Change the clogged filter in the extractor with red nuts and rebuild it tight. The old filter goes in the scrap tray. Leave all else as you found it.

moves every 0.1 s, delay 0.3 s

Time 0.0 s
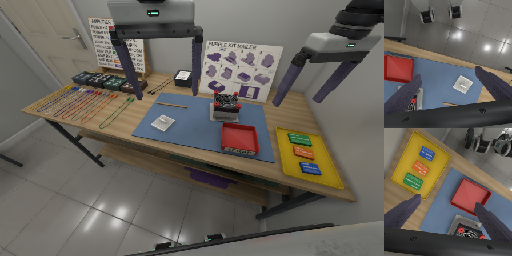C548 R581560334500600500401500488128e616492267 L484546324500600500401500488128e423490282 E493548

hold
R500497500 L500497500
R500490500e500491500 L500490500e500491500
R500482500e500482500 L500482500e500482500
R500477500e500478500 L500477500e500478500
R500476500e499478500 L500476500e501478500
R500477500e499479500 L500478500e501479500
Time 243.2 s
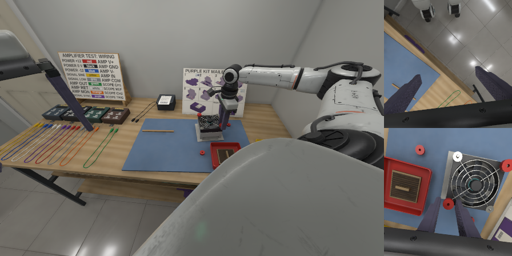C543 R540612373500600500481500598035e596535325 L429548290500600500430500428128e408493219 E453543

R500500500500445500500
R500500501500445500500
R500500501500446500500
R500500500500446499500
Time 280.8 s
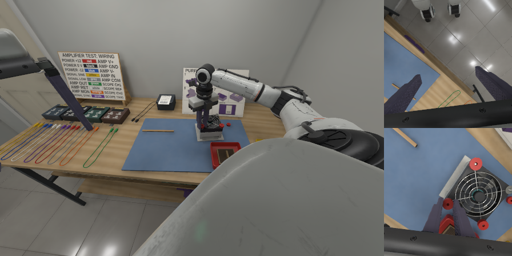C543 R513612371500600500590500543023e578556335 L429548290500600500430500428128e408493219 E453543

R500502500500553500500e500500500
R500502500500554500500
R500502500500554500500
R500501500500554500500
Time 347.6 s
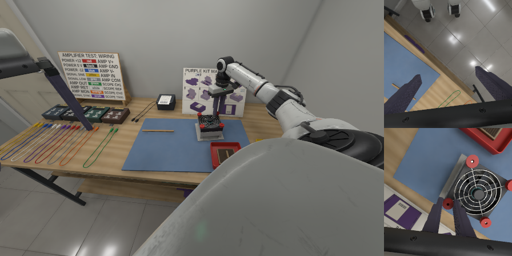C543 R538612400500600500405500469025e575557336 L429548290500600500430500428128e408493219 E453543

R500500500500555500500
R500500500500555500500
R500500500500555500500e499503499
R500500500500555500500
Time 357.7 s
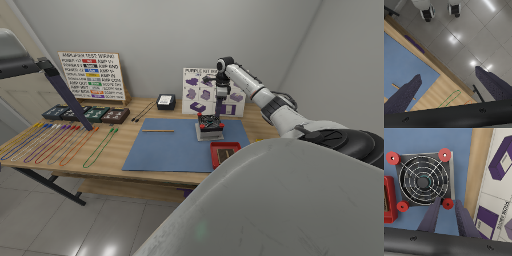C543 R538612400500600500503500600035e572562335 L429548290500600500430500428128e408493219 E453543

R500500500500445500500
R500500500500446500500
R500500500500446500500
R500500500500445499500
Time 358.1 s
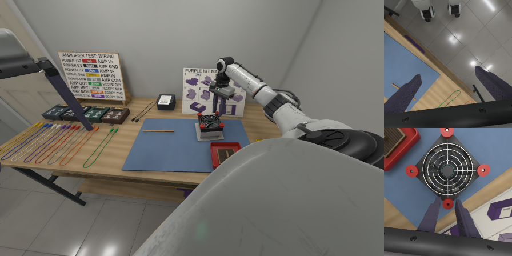C543 R538612400500600500428500569035e574560335 L429548290500600500430500428128e408493219 E453543

R500500500500445500500
R500500500500445500500e503493501
R500500500500445500500
R500500500500446500500
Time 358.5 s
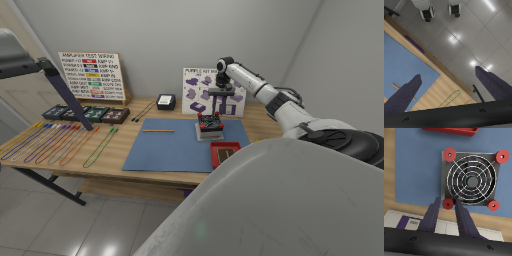C543 R538612400500600500401500483035e575557336 L429548290500600500430500428128e408493219 E453543

R500500500500446500500
R500500500500445500500
R500500500500445500500
R500500500500445500500
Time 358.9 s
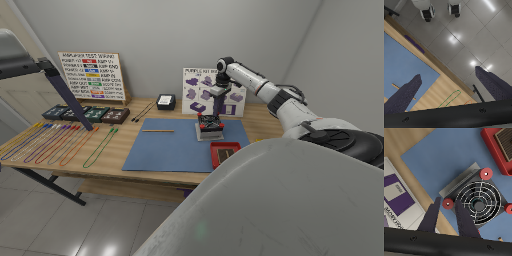C543 R538612400500600500438500422035e575556336 L429548290500600500430500428128e408493219 E453543

R500500500501445500500
R500500500501446500500
R501500500500446499500
R500500501500445500500
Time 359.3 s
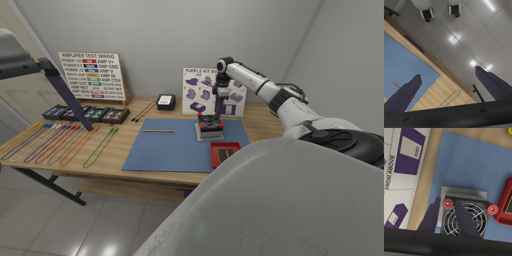C543 R538612400500600500516500401035e576555336 L429548290500600500430500428128e408493219 E453543

R500500500500445500500
R500500500500447500500
R499500500500456500500
R499500500500468500500
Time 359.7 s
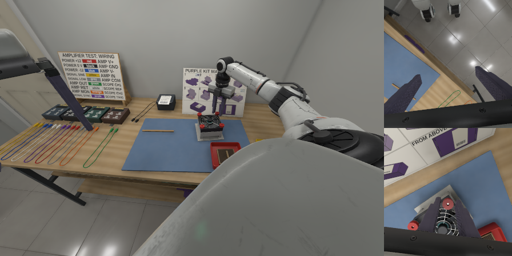C543 R538613400500600500589500455035e576553336 L429548290500600500430500428128e408493219 E453543

R500500500500483500500
hold
hold
R500500500500500500465
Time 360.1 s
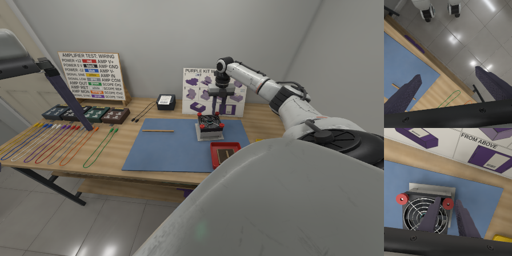C543 R538612400500600500600500509035e576553336 L429548290500600500430500428128e408493219 E453543

hold
hold
hold
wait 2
R500500500500502500500
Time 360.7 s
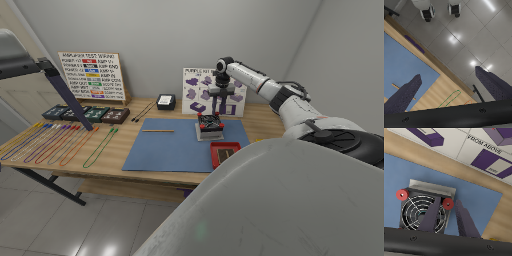C543 R538612400500600500599500514026e576553336 L429548290500600500430500428128e408493219 E453543

R500500500500513500500
R500500500500526500500
R500500500500540500500e501498500
R500500500500550500500
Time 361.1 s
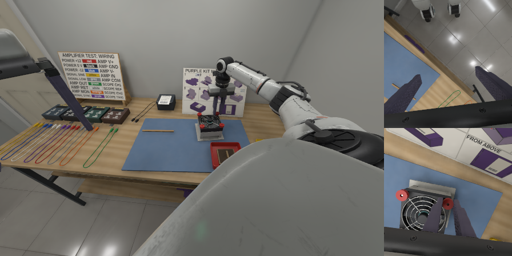C543 R538612400500600500600500510025e576553336 L429548290500600500430500428128e408493219 E453543

R500500500500554500500
R500500500500554500500
R500500500500555500500
R500500500500555500500
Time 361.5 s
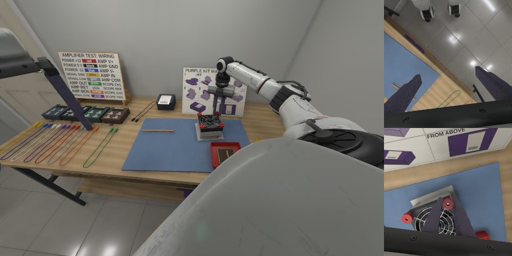C543 R538612400500600500585500448025e576553336 L429548290500600500430500428128e408493219 E453543

R500500500500555500500
R500500500500555500500
R500500500500555500500
R500500500500555500500
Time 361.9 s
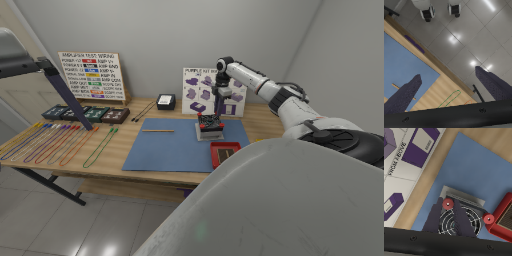C543 R538612400500600500519500402025e576554336 L429548290500600500430500428128e408492219 E453543

R500500500500554500500
R500500500500554500500
R500500500500555500500e500500500
R500500500500555500500
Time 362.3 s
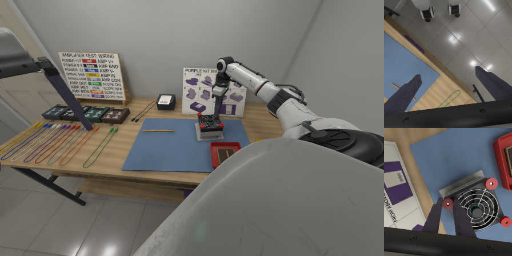C543 R538612400500600500440500420025e575556336 L429548290500600500430500428128e408492219 E453543

R500500500500555500500
R500500500500555500500
R500500500500555500500
R500500500500555500500
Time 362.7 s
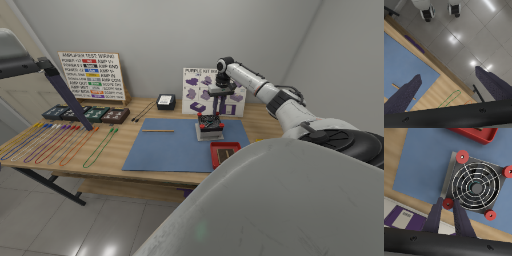C543 R538612400500600500400500490025e575557336 L429548290500600500430500428128e408493219 E453543

R500500500500555500500
R500500500500556500500
R500500500500556500500
R500500500500554500500
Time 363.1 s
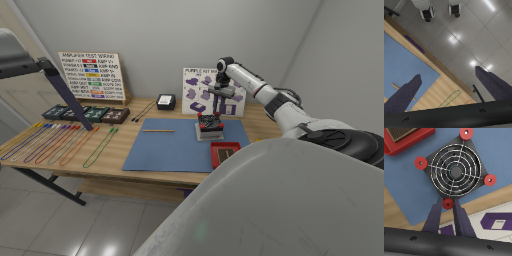C543 R538612400500600500425500566025e574559335 L429548290500600500430500428128e408493219 E453543

R500500500500546500500
R500500500500535500500e499501500
R500500500500520500500
R501500500500508500500
